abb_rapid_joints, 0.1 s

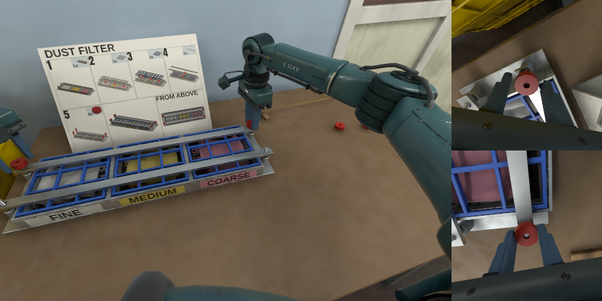R joints 84 31 -81 57 -98 92 -70, 603 -259 74, 0 -1 -100, 100 10 -1, 30. L joints 88 34 -90 44 -89 88 59, 616 351 77, 0 -1 -100, 75 -66 1, 42. Torso joints 267. Base. Head -17 43. Camera 109 -24 460, 70 -22 -68, -29 -96 0
T_ROB_R: MoveAbsJ [83.9,30.7,-81.4,56.9,-97.5,92.1,-69.9], vmax, fine, tool0;
T_ROB_R: g_MoveTo 29.9;
T_ROB_L: MoveAbsJ [88.4,34.1,-90.4,44.3,-89.4,88.1,58.9], vmax, fine, tool0;
T_ROB_L: g_MoveTo 41.7;
Set_torso [266.6];
Set_base [0.0,0.0,0.0];
Set_head [-17.2,42.9];

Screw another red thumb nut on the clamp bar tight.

T_ROB_R: MoveAbsJ [83.9,30.8,-81.4,57.0,-97.5,92.0,-69.9], vmax, fine, tool0;
T_ROB_R: g_MoveTo 14.9;
T_ROB_L: MoveAbsJ [88.4,33.9,-90.2,43.9,-89.6,88.4,86.7], vmax, fine, tool0;
Set_base [0.0,-0.2,0.0];
